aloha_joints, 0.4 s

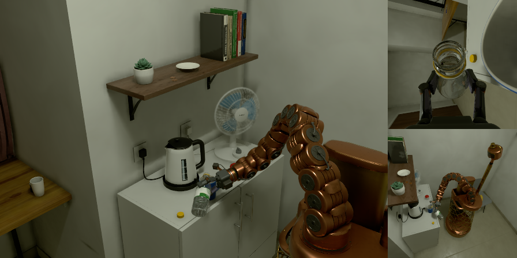R joints 106 17 21 29 54 19 101, 114 -522 110, 88 -41 -24, -29 -7 -95, 59. Torso joints 578. Camera 1157 373 1042, -68 -60 -42, -66 75 -2
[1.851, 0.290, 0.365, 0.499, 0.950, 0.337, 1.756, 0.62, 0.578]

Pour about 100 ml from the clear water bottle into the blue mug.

[1.852, 0.282, 0.368, 0.504, 0.943, 0.325, 1.738, 0.50, 0.579]
